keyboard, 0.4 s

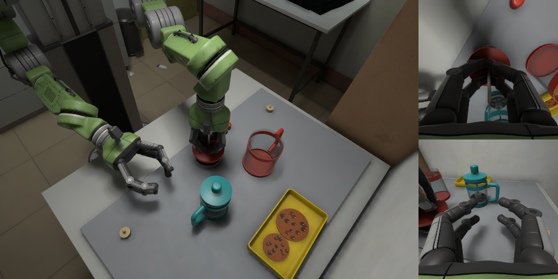R -97 513 256, 82 24 -52, -54 0 -84, 36, tips 18 -26 147, 18 26 147, -18 26 147, -18 -26 147. L 16 525 364, 0 100 -1, 99 0 -14, 0, tips 19 1 144, 18 -8 145, -18 -4 145, -18 4 145. Base. Camera 600, 3 81 59, 100 -4 0

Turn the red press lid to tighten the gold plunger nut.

R> x1 L> d1 e50
